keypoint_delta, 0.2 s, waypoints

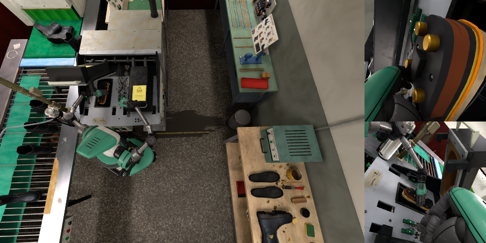R -516 1255 501, -19 97 18, -94 -23 25, 0, tips 21 44 80, 18 47 124, 6 44 74, -10 40 66, -22 39 59. L -971 1634 825, 4 80 59, -100 3 3, 96, tips 16 12 123, 21 -106 124, 4 -106 126, -13 -107 121, -28 -103 103. Base. Camera 2448, 1 96 27, 100 -1 0

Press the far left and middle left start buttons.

R500500499500500502500500502t501500500i500501501m500500500r500500500l500500501 L501470500498500500498502501t500501500i500499500m501500500r500500500l500498500 B500500500
